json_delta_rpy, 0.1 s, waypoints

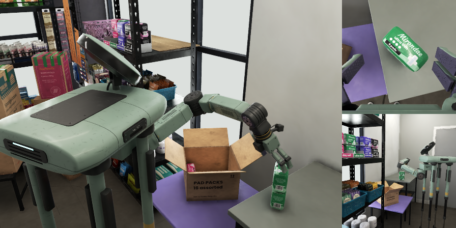R 407 -550 1017, 32 -35 -88, -65 -76 7, 119. Base. Camera -611 -632 1641, 81 43 -40, 46 -89 -2

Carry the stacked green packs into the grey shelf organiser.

{"arm": {"position": {"x": 1.5, "y": 3.1, "z": -2.0}, "rotation": {"roll": -1.4, "pitch": -1.1, "yaw": -5.1}}, "base": {"forward": -0.2, "left": -0.4, "turn_left": 0.0}}
